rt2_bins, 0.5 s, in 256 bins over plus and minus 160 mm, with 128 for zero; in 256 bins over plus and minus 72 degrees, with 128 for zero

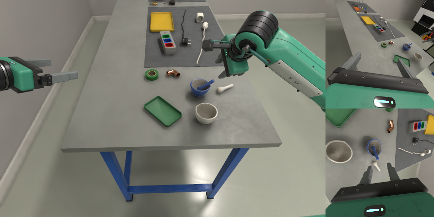R 622 -249 1018, 53 2 -85, 85 7 53, 44. L 575 246 1083, 70 -57 -43, -61 -79 4, 110. Camera 133 -7 1390, 66 -6 -75, -9 -100 0

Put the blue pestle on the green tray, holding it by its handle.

0 143 132 98 106 132 145 152 128 128 128 128 128 128 0
